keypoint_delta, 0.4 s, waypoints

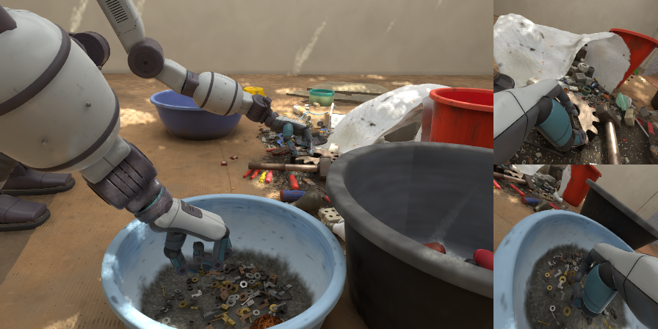R -77 444 542, 0 100 1, 98 0 20, 0, tips 24 48 134, 27 70 136, 9 56 78. L 218 454 1230, 25 65 -71, -94 0 -34, 21, tips 24 -28 153, 23 -83 155, 9 -56 78. Camera 512, 1 38 92, 100 -2 0

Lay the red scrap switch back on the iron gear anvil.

R500498500500500500500500500t500494500i500505500m500499506 L499501496498499499506499502t500502500i500498500m500500500
